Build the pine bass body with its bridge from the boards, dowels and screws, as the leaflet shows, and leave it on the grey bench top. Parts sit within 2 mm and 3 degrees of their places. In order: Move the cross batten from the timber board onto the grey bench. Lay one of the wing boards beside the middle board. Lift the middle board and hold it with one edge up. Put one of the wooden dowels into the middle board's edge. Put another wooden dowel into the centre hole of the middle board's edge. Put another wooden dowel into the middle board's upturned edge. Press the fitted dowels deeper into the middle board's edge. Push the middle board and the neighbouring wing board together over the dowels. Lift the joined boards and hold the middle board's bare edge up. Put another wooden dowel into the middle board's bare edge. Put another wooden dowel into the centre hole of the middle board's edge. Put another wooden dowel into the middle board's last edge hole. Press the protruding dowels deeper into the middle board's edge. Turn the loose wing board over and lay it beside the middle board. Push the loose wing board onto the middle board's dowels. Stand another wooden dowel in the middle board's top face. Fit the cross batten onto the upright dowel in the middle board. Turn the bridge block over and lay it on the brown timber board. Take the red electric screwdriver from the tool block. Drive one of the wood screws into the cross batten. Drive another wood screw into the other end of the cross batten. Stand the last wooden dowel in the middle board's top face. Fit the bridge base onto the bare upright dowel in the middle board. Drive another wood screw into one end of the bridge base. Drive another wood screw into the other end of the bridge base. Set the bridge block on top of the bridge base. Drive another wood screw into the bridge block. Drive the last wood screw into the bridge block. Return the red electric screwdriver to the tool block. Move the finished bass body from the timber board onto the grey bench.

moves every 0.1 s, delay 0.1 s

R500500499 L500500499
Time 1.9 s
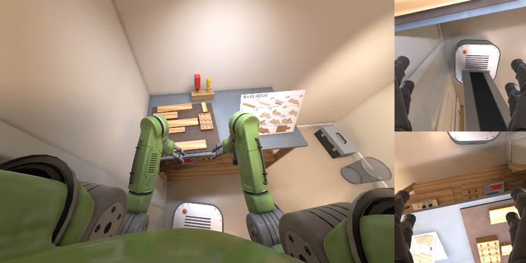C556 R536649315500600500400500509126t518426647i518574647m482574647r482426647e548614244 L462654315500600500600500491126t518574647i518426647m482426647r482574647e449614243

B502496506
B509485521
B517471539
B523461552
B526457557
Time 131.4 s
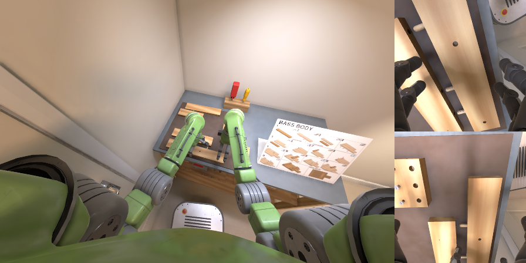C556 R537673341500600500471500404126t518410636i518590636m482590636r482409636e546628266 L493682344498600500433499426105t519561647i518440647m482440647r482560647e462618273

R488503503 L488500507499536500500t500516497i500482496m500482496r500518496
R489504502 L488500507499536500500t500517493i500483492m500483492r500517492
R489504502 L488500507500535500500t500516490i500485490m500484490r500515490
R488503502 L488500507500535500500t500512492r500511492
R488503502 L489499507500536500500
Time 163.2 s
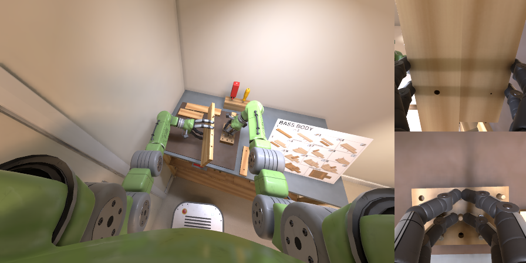C556 R548682374463592511529500596000t518495647i518509647m482511647r482490647e558611292 L513664360594532490468595503120t519569647i518433647m482433646r482568646e452619293

R499496498t500505498i500495498m500493498r500507498 Lt501465503i499553499m499561496r499438496
R500491499m500492498r500507498 Li499553499m499561496r499438496
R500486499r500507498 L500498498i499552500m499561497r499438496
R500483499 Li499552500m499561497r499438496
R500481498t500504498 Li499552500m499561497r499438496
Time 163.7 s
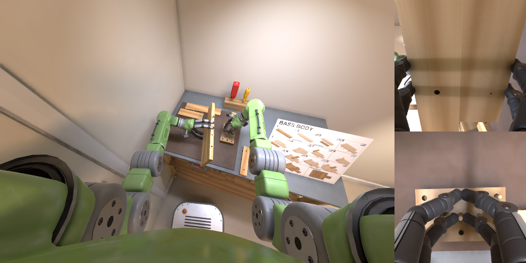C556 R548678374463592511529500596000t518496647i518508647m482510647r482490647e558610291 L513664360594532490468595503120t519569647i518432647m482433646r482568646e451619292

R497481494500500502500 Li499553499m499561496r499438496
R493480488500498504500 Lt500464503i499553499m499561496r499438496
R488475480501496506500t500503498 Li499553499m499561496r499438496
R485469474502495508500 Li499552500m499561497r499438496
R483465470502495509500
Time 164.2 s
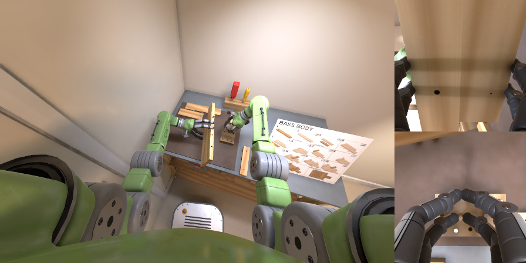C556 R544667368457590511526500597000t518496647i518508647m482510647r482490647e557608285 L513664360594532490468595503120t519569647i518432647m482433646r482568646e451619292

R482464470501494509500i500496498
R482464470501494509500 Li499553499m499561496r499437496
R482465470501494509500 Li499553499m499561496r499437496
R481465471501494510500t500503498 Li499552500m499561497r499437496
R481465471500494510500
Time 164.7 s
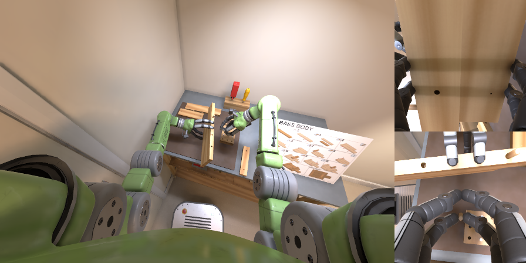C556 R534648353443582510517499599000t518496646i518508646m482510647r482490647e555604272 L513664360594532490468595503120t519569647i518432647m482433646r482568646e452619293

R478472477500495508500
R473481486500496506500 Li499553500m499561497r499437496
R472490493t500503499 Li499553499m499561496r499437496
R477497497 Li499553499m499562496r499437496
R485500498500499501500 Li499552500m499561497r499437496
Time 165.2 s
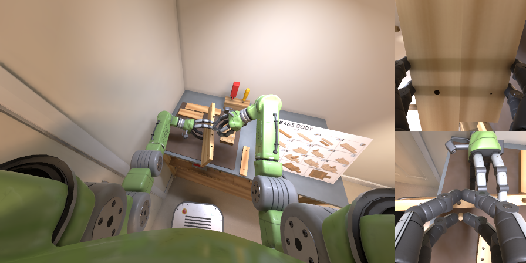C556 R522637345435576507511500599000t518495646i518508646m482510647r482490647e552604265 L513664360594532490468595503120t519569647i518432647m482433646r482568646e452619293

R494500498i500497499
Ri500497498
Li499552500m499562497r499437496
Rt500502499 Li499552500m499562497r499437496
R499500499
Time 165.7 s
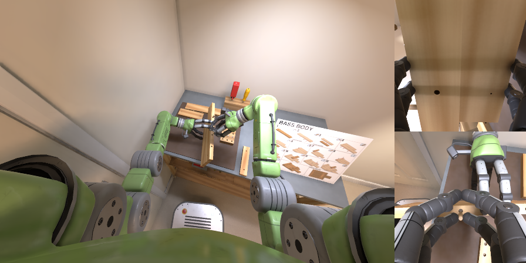C556 R519637344434575507510500600000t518496646i518509646m482510647r482490647e552604264 L513664360594532490468595503120t519569647i518432647m482433646r482568646e452619293

R496501499
R495502499 Li499553499m499562496r499437495
R496503499 Li499553499m499562496r499437495
R498503499 Li499552499m499562496r499437495
Lt500465503i499552500m499562496r499437496
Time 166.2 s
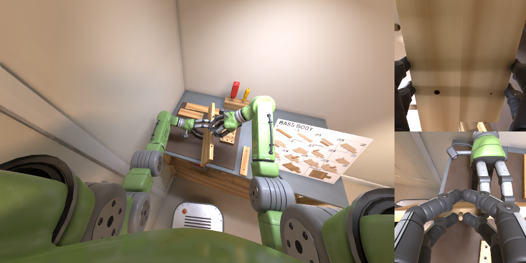C556 R518638345434575507510500600000t518496646i518509646m482510647r482490647e551605264 L513664360594532490468595503120t519569647i518433647m482433646r482568646e452619293

hold
Li499552500m499561497r499437496
hold
R500500499 Li499552500m499561496r499437496
R499501499
R499503499
R498504499
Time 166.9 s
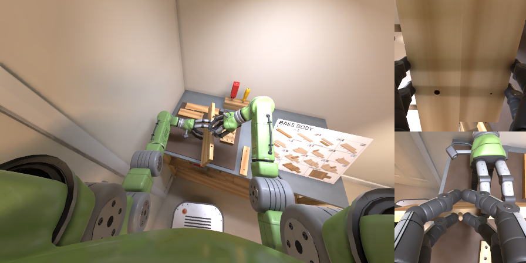C556 R517639345434575507510500600000t518496646i518509646m482510647r482490647e551606264 L513664360594532490468595503120t519569647i518432647m482433646r482568646e452619293

R498503499
R498502498
R499502498
hold
hold
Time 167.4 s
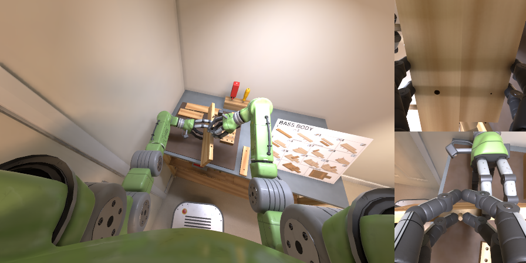C556 R517641345434575507510500600000t518496646i518509646m482510647r482490647e551606264 L513664360594532490468595503120t519569647i518433647m482433646r482568646e452619293

hold
R500499499t500501499i500497499m500495498r500506498
R500498499t500496500i500501500m500499499r500502499
R500497499t500491500i500506501m500503499r500497499 Li499552500m499561497r499437496
R501496498t500490501i500507501m500504500r500496500 Li499552500m499561497r499437496
R502493498m500504500r500496500 Li499552500m499562496r499437496
R503489498t500497500
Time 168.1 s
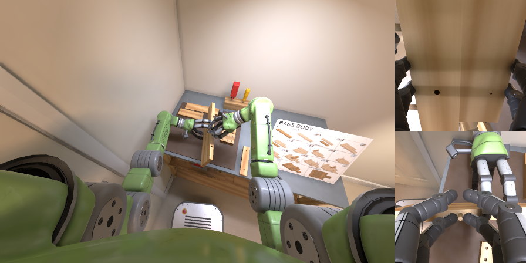C556 R517640345434575507510500600009t518488646i518513646m482512646r482488646e551606264 L513664360594532490468595503120t519569647i518432647m482433646r482568646e452619293

R505482498i500501500 Li499552499m499562496r499436495
R509479499500500499500 Li499552499m499562496r499436495
R514486505499502497500t500501500i500499500 Li499552500m499562496r499436496
R520499513499503495500 Li499552500m499562496r499437496
R527508521498505492500 L500499501i499551500m499562496r499437496
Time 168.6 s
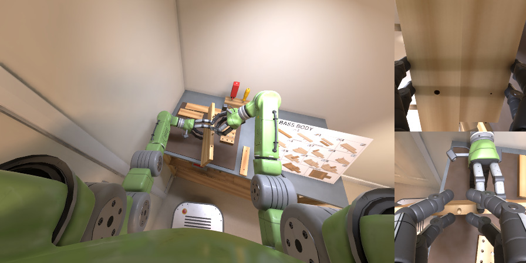C556 R521633346436576507511500599014t518485646i518515647m482515647r482485647e552603266 L513664360594532490468595503120t519569647i518433647m482433646r482568646e452619293

R532514527498506490500 L500499503499501500500i499552500m499562496r499437496
R529523528498506490500 L500499505i499551500m499562496r499436496
R521533527499506491500 L501498506i499551500m499562496r499436496
R513540524500505492500 L501498505i499551500m499562496r499436496
R508543521500504493500 L500498505i499551500m499562496r499436496
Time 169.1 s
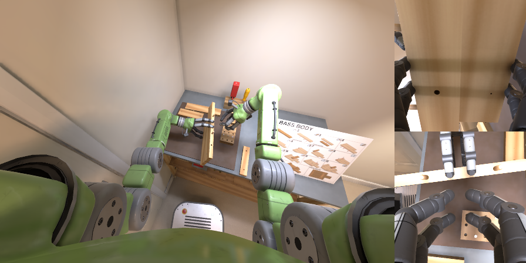C556 R535643359449585509520502598013t518486647i518514647m482515647r482485647e555604278 L513664362594532489468595503120t519569647i518432647m482433646r482568646e452618296

R506544520500504493500 L500498505i499551500m499562496r499436496
R505544521500504494500 L500498506i499551500m499562496r499436496
R505541519501503495500 L500498506i499551500m499562496r499436496
R504535516501503495500 L500498505i499551500m499562496r499436496
R503527512501503496500 L500499503i499551500m499562496r499436496
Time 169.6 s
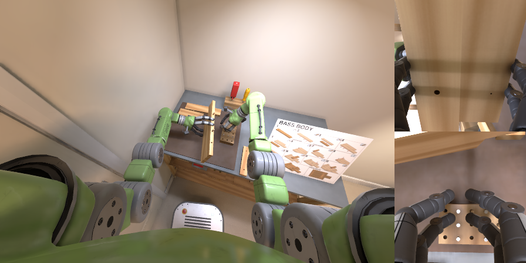C556 R540667371458590510526502596012t518486647i518514647m482515647r482485647e555610288 L513664366594532489468595503120t519569647i518432647m482433646r482568647e452616300

R502520508501502497500 L500498501i499551499m499562496r499436495
R501511503 L500498499i499551500m499562496r499436496
Li499551500m499562496r499436496
Li499551500m499562496r499436496
Li499551500m499562496r499436495
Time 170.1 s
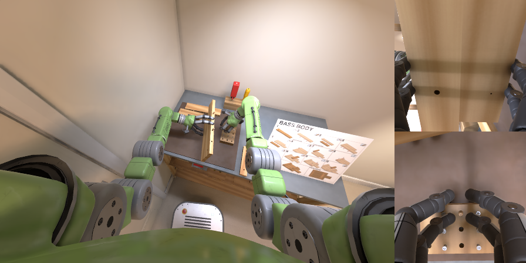C556 R541676376462592511529501596012t518486647i518514647m482515647r482485647e555611292 L513664367594532489468595503120t519569647i518432647m482433646r482568646e452616301

Li499551500m499562496r499436495
Li499551500m499562496r499436495
R499503499 Li499551500m499562496r499436496
R499507499 Li499551500m499562496r499436496
R499510499 Li499551500m499562496r499436495
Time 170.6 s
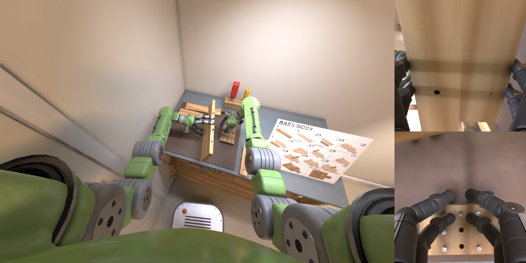C556 R541677376462592511529500596012t518486647i518514647m482515647r482485647e555612292 L513664367594532489468595503120t519569647i518432647m482433646r482568646e452616302

R500511499 Li499551500m499562496r499436495
R500509499 Li499551500m499562496r499436495
R500507498 Li499551500m499562496r499436495
R500504498500501499500 Li499551500m499562496r499436495
Li499551500m499562496r499436495
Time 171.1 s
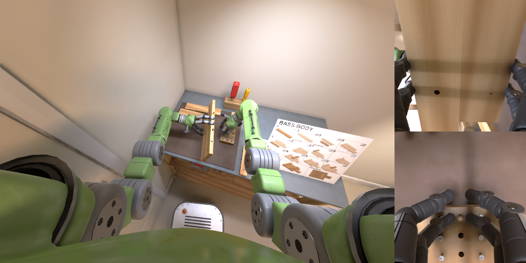C556 R541682376462592511529500596012t518486647i518514647m482515647r482485647e555613292 L513664367594532489468595503120t519569647i518432647m482433646r482568646e452616302

Rr500501500 Li499551500m499562496r499436495
Li499551500m499562496r499436495
Rt500502500i500498500m500498500r500502500 Lt501465503i499551500m499562496r499436495
Rt500505500i500495500m500495500r500505500 Li499551500m499562496r499436495
Ri500495500 Li499551500m499562496r499436495
Rt500505500i500495500m500495500r500505500 Li499551500m499562496r499436495
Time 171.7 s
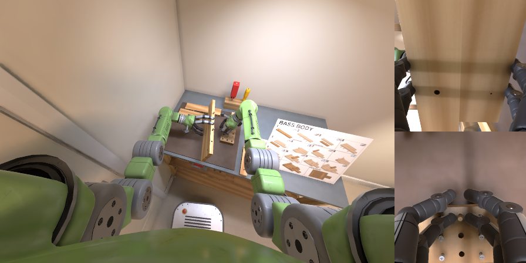C556 R541682376463592511530500595007t518489647i518512647m482513647r482487647e555613292 L513664367594532489468595503120t519569647i518432647m482433646r482568646e452616302

Rt500505500i500495500m500495500r500505500 Li499551500m499562496r499436495
Rt500505500i500495500m500499500r500501500 Li499551500m499562496r499436495
Rt500501499i500497498m500496498r500504498 Li499551500m499562496r499436495
R499498499t500504497i500492495m500490495r500510495 Li499551500m499562496r499436495
R499495499t500501498i500496497m500494497r500506497 Li499551500m499562496r499436495
R500490499m500495498 Li499551500m499562496r499436495
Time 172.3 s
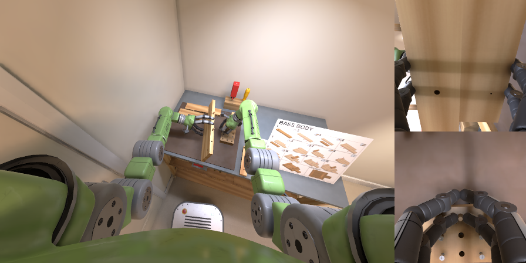C556 R541682376463592511530500595000t518493646i518506646m482510647r482490647e555613292 L513664367594532489468595503120t519569647i518432647m482433646r482568646e452616302

R500486498r500505498 Li499551500m499562496r499436495
R500482498i500497499 Li499551500m499562496r499436495
R500480498 Li499550500m499562496r499436495
R499477495501499501500 Li499550500m499562496r499436495
R497472490501498502500 Li499550500m499562496r499436495
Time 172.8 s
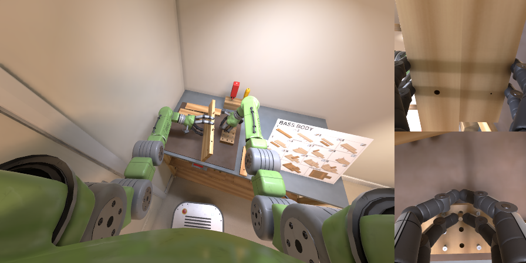C556 R541675376463592512530500595000t518493646i518506646m482510646r482490646e555611291 L513664367594532489468595503120t519569647i518432647m482433646r482568646e452616302

R496462484500498504500 Li499550500m499562496r499436495
R495453479500497505500 Li499550500m499562496r499436495
R493451473501496506500 Li499550500m499562496r499436495
R491453468501496506500
R489458463500495508500
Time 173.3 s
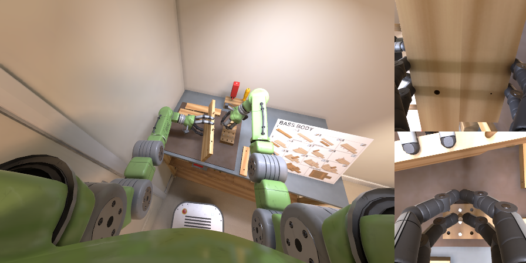C556 R538654367457589512526499597000t518493646i518506646m482510646r482490646e555606283 L513664367594532489468595503120t519569647i518432647m482433646r482568646e452616302

R488462460500494509500
R488464458500493510500
R488464458501493510500
R485469458501493510500
R480478461500493510500
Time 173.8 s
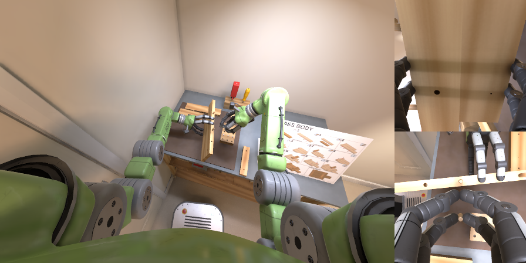C556 R532633347443581510517499599000t518493646i518506646m482510646r482490646e554602267 L513664367594532489468595503120t519569647i518432647m482433646r482568646e452616302

R476498471499495507500
R474518482499497504500
R478525492
R486522497
R493512499500499501500
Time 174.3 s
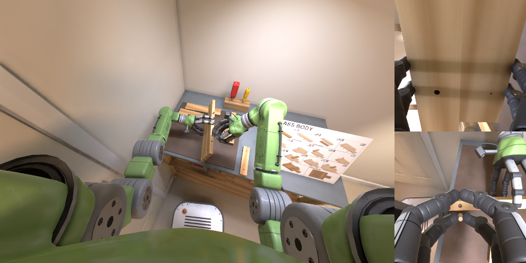C556 R520634334435576507510500599000t518493646i518506646m482510646r482490646e551611257 L513664367594532489468595503120t519569647i518432647m482433646r482568646e452616302

hold
R500500498
hold
hold
R496500500
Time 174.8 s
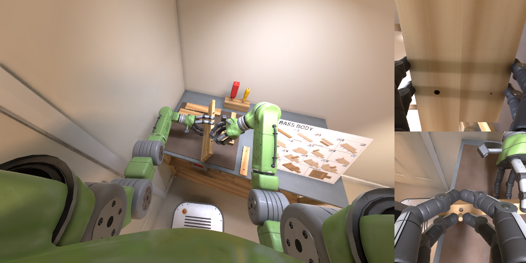C556 R519637334434575506509500600000t518493646i518506646m482510646r482490646e551613257 L513664367594532489468595503120t519569647i518432647m482433646r482568646e452616302

R493502501
R494503500
R497503499
R499502498
hold
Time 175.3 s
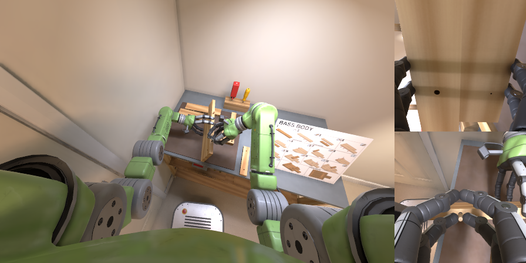C556 R517639335434575506509500600000t518493646i518506646m482510646r482490646e551614257 L513664367594532489468595503120t519569647i518432647m482433646r482568646e452616302

hold
hold
R500501499
R499502500
R499503500
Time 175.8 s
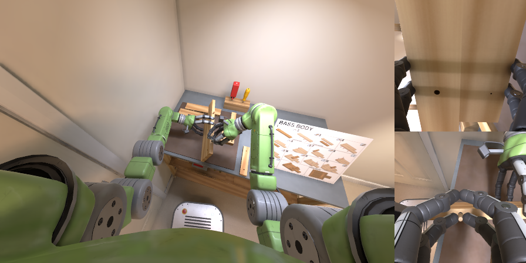C556 R516639335434575506509500600000t518493646i518506646m482510646r482490646e550614257 L513664367594532489468595503120t519569647i518432647m482433646r482568646e452616302

R498503499
R498503498
R499503498
R499502499
Re500510503
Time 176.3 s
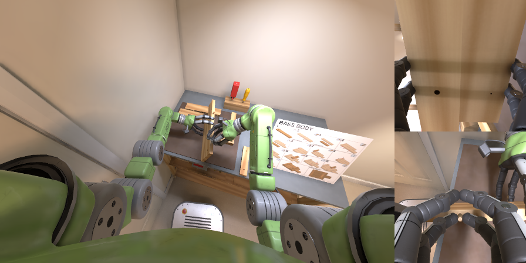C556 R516641335434575506509500600000t518493646i518506646m482509646r482489646e550615257 L513664367594532489468595503120t519569647i518433647m482433646r482568646e452616302

hold
Re500507502
hold
hold
R501498498
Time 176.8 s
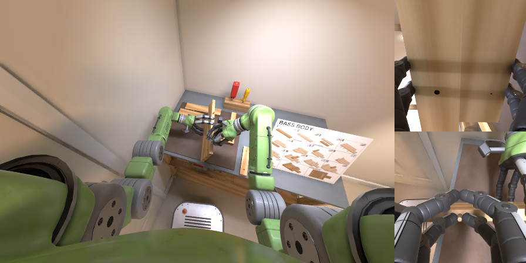C556 R516641335434575506509500600000t518493646i518506646m482509646r482489647e550617257 L513664367594532489468595503120t519569647i518433647m482433646r482568646e452616302

R501496498
R502495499
R502493499
R502492499
R502493498
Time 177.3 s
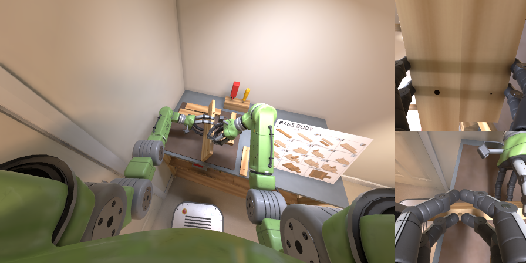C556 R516639335434575506509500600000t518493646i518506646m482508646r482491646e551616257 L513664367594532489468595503120t519569647i518432647m482433646r482568646e452616302

hold
R500498498
Rt500500501i500500501m500501501r500499501
R500499499t500503501i500498501m500498501r500502501
hold
R501498498t500501500i500499500m500499501r500502501
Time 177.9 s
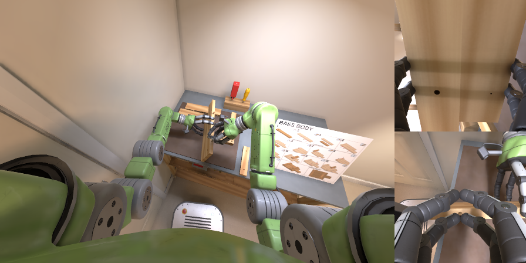C556 R517638335434575506509500600000t518493647i518507647m482507646r482492646e551615258 L513664367594532489468595503120t519569647i518432647m482433646r482568646e452616302

R501496497t500505498i500492497m500495498r500506498
Rm500494498
Rm500494497
hold
hold
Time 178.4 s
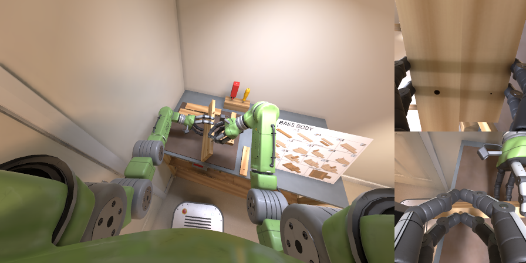C556 R517637335434575506509500600000t518494647i518506647m482506646r482494647e551614257 L513664367594532489468595503120t519569647i518432647m482433646r482568646e452616302

Rm500495498
R499500499t500504498 Lt500466503i500549500r500435495
R499501499i500494497
R499502499
R498504499
R497507499m500496498r500504498
R497508498t500503498
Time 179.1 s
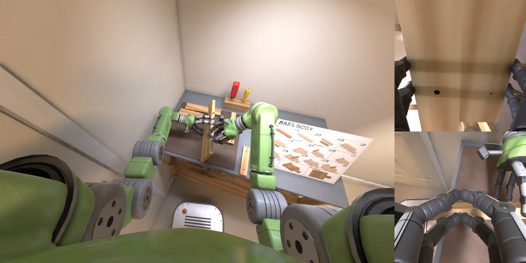C556 R516638335434575506509500600000t518494647i518506647m482506646r482494647e551615257 L513664367594532489468595503120t519569647i518433647m482433646r482568646e452616302

R497509498
R497508499i500495498r500505498
hold
R501497498
R504489498 Lt500466504i500547501m500560497
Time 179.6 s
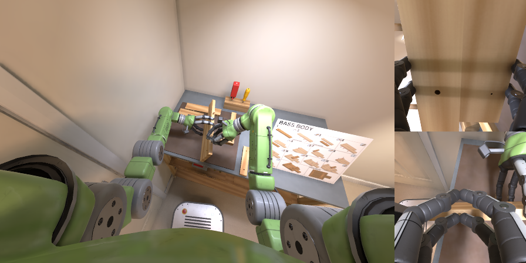C556 R516641335434575506509500600000t518493646i518506647m482505646r482492646e550616257 L513664367594532489468595505120t519569647i518433647m482433647r482568646e452616302

R505488502
R504490508500500500500t500503498
R504494519
R504497529 Lt500465503i500548500m500562496r500434495
R503499532i500496498
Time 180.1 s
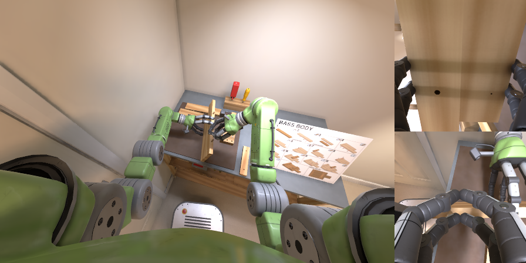C556 R518636341434575506509500600000t518493646i518506647m482506646r482493646e551613263 L513664367594532489468595503120t518569647i518433647m482433647r482568646e452616302

R503500530t500503499r500504498 Lt500464503i500549500r500433494
R502501519
R500503508
R498506500
R497507498
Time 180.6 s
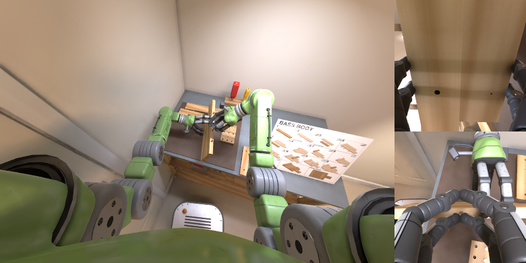C556 R519638352434575505509501600000t518493646i518506646m482506646r482493646e552611274 L513664367594532489468595503120t518569647i518433647m482433646r482568646e452616301

R496508498
R497509499
R497509500
Rm500498499r500504499e499509501 Lt501465503i499548500m499561496
R501497498t500502498
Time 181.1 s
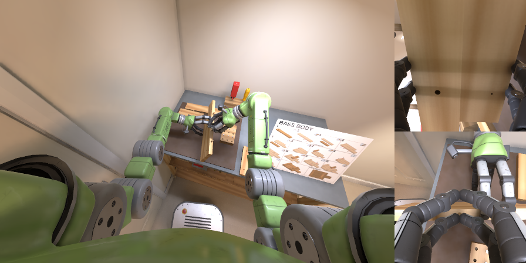C556 R517641352434575506509500600000t518493646i518506646m482504645r482492645e552613273 L513665367594532489468595503120t518570647i518433647m482434647r482569646e452616302

R503489498
R504487503
R504489511t500503499m500498499
R504494525r500503498 Li499547501r499434495
R505498538
